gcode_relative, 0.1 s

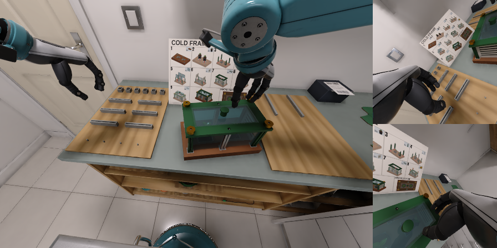R 490 -126 1035, 4 2 -100, 56 -83 1, 46, tips 15 17 125, 24 78 126, 7 77 125. L 469 310 1050, 1 -1 -100, -96 29 -1, 33, tips 15 -23 124, 24 -71 126, 7 -71 125. Base. Head 6 49. Camera 191 8 1255, 66 7 -75, 10 -100 0

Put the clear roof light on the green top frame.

T1 G91 G1 X-4.6 Y-19.5 Z9.6 A0.0 B0.0 C0.0 S55.6
T2 G91 G1 X0.0 Y0.0 Z0.0 A0.0 B0.0 C0.0 S33.6
